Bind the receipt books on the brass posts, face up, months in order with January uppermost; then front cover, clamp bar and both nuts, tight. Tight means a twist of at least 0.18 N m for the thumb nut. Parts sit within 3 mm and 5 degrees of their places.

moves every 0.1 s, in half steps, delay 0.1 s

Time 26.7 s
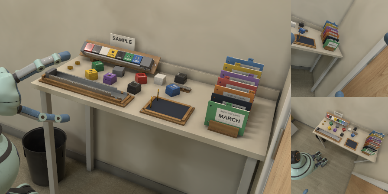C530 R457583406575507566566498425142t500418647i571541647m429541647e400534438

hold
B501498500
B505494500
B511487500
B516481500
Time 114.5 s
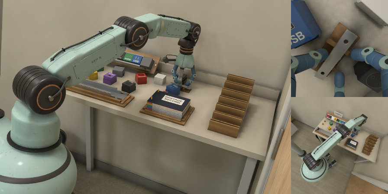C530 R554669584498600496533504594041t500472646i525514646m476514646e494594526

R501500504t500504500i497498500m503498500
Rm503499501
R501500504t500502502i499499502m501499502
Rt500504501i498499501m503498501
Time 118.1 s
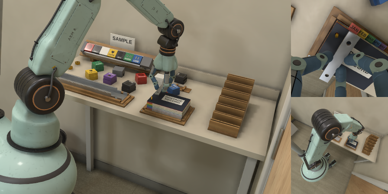C530 R527652535497600501592503461018t500480647i512510645m488510645e469542495

R499502496
R499500498
hold
hold
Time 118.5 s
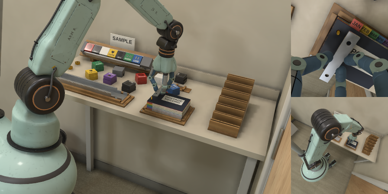C530 R526653534497600501591503459018t500480647i512510645m488510645e469541494

hold
R489504506501502504500
R478508510502502506500
R480510509
R486508507
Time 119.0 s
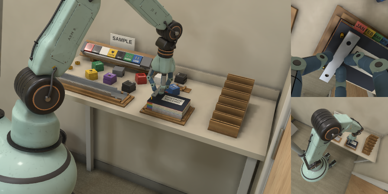C530 R524654535495600501591505458018t500480647i512510645m488510645e469541495

R491508503
R496508501
R500508500
R502510499
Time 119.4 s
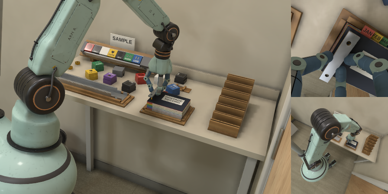C530 R522655536494600501591506458018t500480647i512510645m488510645e469542495

R500510500
R500510500
R500510500
R500510500
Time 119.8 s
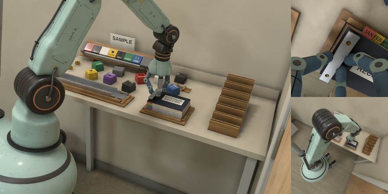C530 R522657536494600501591506458018t500480647i512510645m488510645e470542496

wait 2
Rm504495498
Rt500504498i500497499m500497499
Rt500497499i507501501m493501501
Rt500493499i512504501m488504501
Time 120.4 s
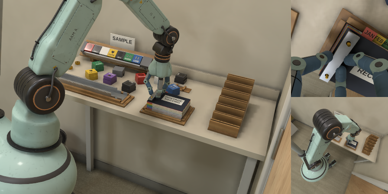C530 R522658536494600501591506458018t500479647i512510645m488510645e470543496

Rt500493500i513505502m487504502
Ri512505502m488505502
Rt500498500i510504502m490504502
R500504500i508503502
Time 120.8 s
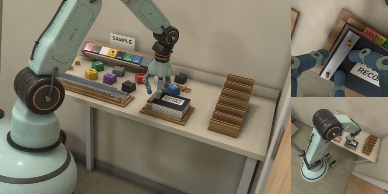C530 R522658536495600501591506458037t500472647i522513646m478513646e470543496

R500502500500498500500t500502500i503501501m497501501
R498490501498492494500t500505499i496498499m505497499
R495474504499484490500t500507498i492495498m509495498
R484458516499482492500t500506498i491495497m509495497
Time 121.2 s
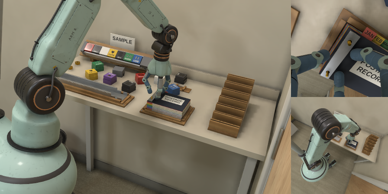C530 R522657536497600500592503462036t500475646i523513646m477513646e469542496

R468456530499480496500t500496501i502501501m498502501
R443472556500458500500i505503502
R420490579500432500500
R409498590500414500500
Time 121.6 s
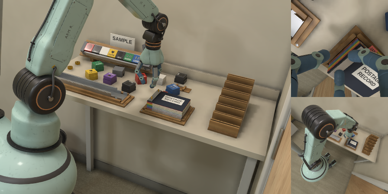C530 R513650546500600500599500487035t500474646i522512646m478513646e462539495

R409500590500406500500
R409500590501400502500
R410500587501396502500
R408502588501394502500
